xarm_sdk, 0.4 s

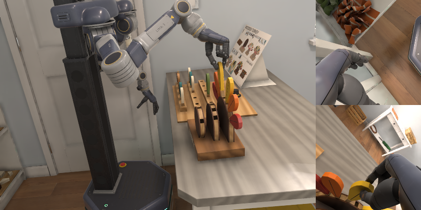R 532 -290 1023, 11 -24 -96, 98 16 7, 1, tips 15 34 124, 16 55 126, 7 45 63, -10 43 56, -22 42 51. L 92 359 562, -42 0 -91, -91 0 42, 96, tips 15 12 123, 21 -106 124, 4 -106 125, -13 -107 122, -28 -104 102. Base. Camera 470 -1275 1310, -17 90 -40, 99 13 -11
right.set_servo_cartesian([531.9, -290.0, 1022.8, 176.1, 14.8, 98.4])
right.set_gripper_position(12)
right.move_thumb(15.5, 33.7, 123.8)
right.move_index(16.1, 55.2, 125.7)
right.move_middle(6.8, 44.9, 62.7)
right.move_ring(-9.8, 43.2, 55.7)
right.move_little(-21.9, 41.6, 51.0)
left.set_servo_cartesian([92.1, 359.4, 562.5, 155.1, 0.1, -90.0])
left.set_gripper_position(850)
left.move_thumb(15.1, 12.1, 123.1)
left.move_index(21.1, -105.7, 124.2)
left.move_middle(4.0, -106.2, 125.3)
left.move_ring(-12.5, -106.9, 121.5)
left.move_little(-28.1, -104.4, 102.2)
base.move(0.0, 0.0, 0.0)

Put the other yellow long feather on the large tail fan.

right.set_servo_cartesian([531.5, -293.0, 1013.8, 176.0, 14.8, 98.4])
right.set_gripper_position(0)
right.move_thumb(17.6, 47.5, 119.1)
right.move_index(18.2, 41.8, 120.4)
right.move_middle(6.8, 44.9, 62.5)
right.move_ring(-9.9, 43.4, 55.4)
right.move_little(-21.2, 40.7, 51.9)
base.move(0.0, 0.1, 0.0)
